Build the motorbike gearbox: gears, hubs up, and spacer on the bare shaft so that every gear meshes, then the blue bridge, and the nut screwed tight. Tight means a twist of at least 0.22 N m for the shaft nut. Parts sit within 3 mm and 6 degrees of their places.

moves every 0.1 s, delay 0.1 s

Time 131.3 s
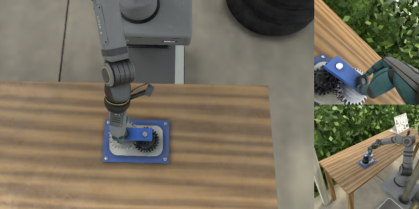C573 R473726297500600500478500402011t513523604i513556605m505537556e468644392

R500500500500543500500m500500498
R499500500500546500500e508507479
R499500500500547500500
R499500500500547500500m500501498
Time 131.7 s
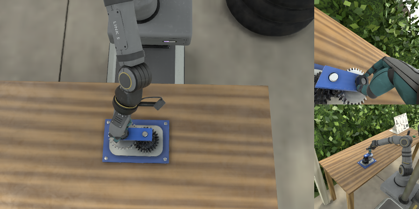C573 R473726297500600500435500424011t512523604i512556605m505537554e472646386

R500500500500547501500
R500500500500538501500
R500500501500524501500
R499500501
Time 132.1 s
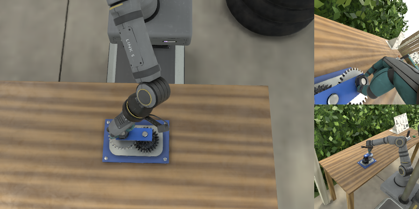C573 R474726296500600500406500465011t510523604i513556605m505538553e474651377

Rt508533484
hold
hold
R499499501500514499500t509533484
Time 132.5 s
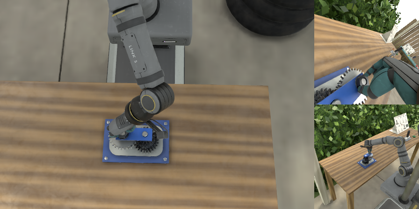C573 R473726296499600500405499470011t509523604i513556605m505538553e474651377

R499499501500528499500
R499500501500539499500e503522472
R500500501501539500500t510534484i506467483
R500500501501529500500
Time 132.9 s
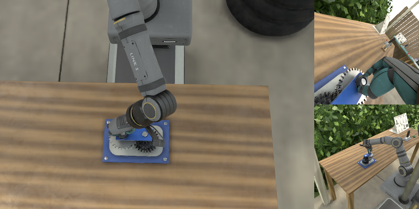C573 R473726296500600500400500500011t509523604i513556605m505538553e475657369

hold
hold
hold
Rt512534483
